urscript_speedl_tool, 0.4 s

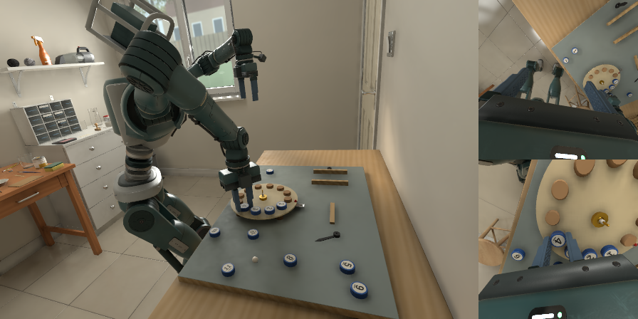R -37 397 658, 0 100 -1, 92 0 39, 29. L 21 128 1013, 0 100 0, 36 0 -93, 110. Base. Camera 453, -5 36 93, 99 13 0

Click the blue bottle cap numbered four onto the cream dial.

speedl(in_tool([-0.001, -0.001, 0.026, 0.00, 0.00, 0.00]), a=5) # right
rq_move(254) # right
speedl(in_tool([0.000, 0.000, 0.000, 0.00, 0.00, 0.00]), a=5) # left
rq_move(0) # left
set_base([0.000, 0.000, 0.000])
